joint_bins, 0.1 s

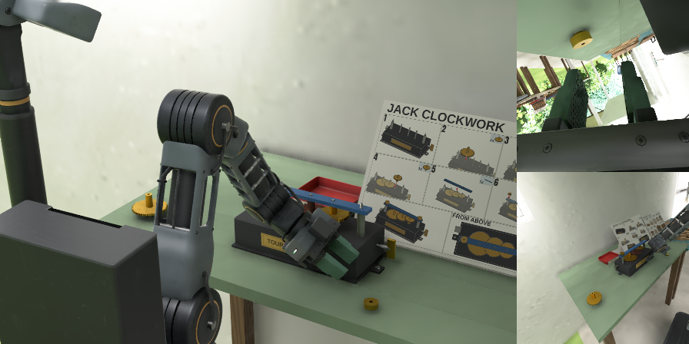R joints -3 11 131 -70 61 -24, 412 -133 74, 11 -81 -57, 95 -8 30, 36. Torso joints 378. Base. Camera -885 -710 893, 79 46 -41, 49 -87 -3

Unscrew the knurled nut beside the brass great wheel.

125 123 125 138 124 158 97 128 128 128 128
